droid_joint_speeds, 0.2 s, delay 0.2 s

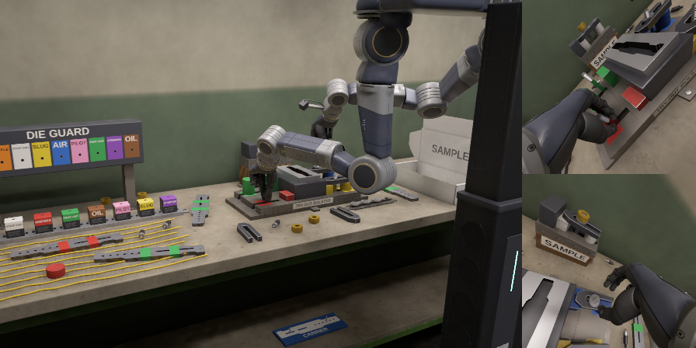R joints -2 55 -70 68 14 -84 79, 562 35 154, 0 0 -100, 97 -26 0, 36, tips 15 21 124, 24 72 125, 7 73 125, -10 40 66, -21 39 59. L joints 65 3 -41 91 29 -63 -46, 458 291 52, 5 -1 -100, -96 27 -5, 3, tips 15 -37 124, 23 -54 125, 6 -55 125, -10 -43 56, -22 -41 51. Torso joints 747. Base. Camera -776 953 518, 85 -44 -27, -46 -89 1

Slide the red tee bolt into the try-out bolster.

[0.00, 0.00, 0.00, 0.00, 0.00, 0.00, 0.00, 0.62, 0.000, 0.000, 0.000, 0.000, 0.000, 0.000, 0.000, 0.000, 0.000, 0.000, 0.000, 0.000, 0.000, 0.000, 0.000, -0.09, -0.09, -0.05, 0.06, -0.13, 0.06, 0.14, 0.99, 0.000, 0.000, 0.000, 0.000, 0.000, 0.000, 0.000, 0.000, 0.000, 0.000, 0.000, 0.000, 0.000, 0.000, 0.000, 0.000, 0.000, 0.000, 0.00]
